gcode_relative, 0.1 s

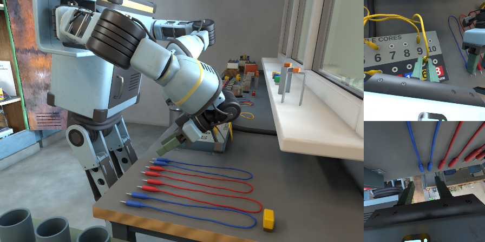R 339 -323 49, -77 -11 -63, 13 -99 1, 52. L 383 -143 86, 60 -24 -76, -39 -92 -2, 11. Base. Camera 559 -946 347, -25 92 -32, 96 26 2

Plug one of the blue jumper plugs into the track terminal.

T2 G91 G1 X0.0 Y0.1 Z-1.1 A0.0 B0.0 C0.0 S0.0
